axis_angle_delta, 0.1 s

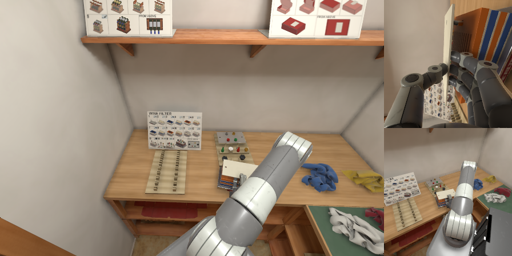R 275 -424 1005, 65 -72 -22, -16 16 -97, 0, tips 0 -12 175, 30 10 178, 0 10 177, -30 9 178. Base. Head -35 41. Camera 10 109 1852, 62 -43 -66, -57 -82 0

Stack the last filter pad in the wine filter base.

position: -0.2 0.2 -0.1; gripper: 0.0; thumb: 0.0 1.9 -0.9; index: 0.0 -0.9 -0.4; middle: 0.0 -0.9 -0.4; ring: 0.0 -1.1 -0.5
base: 0.0 0.0 0.0
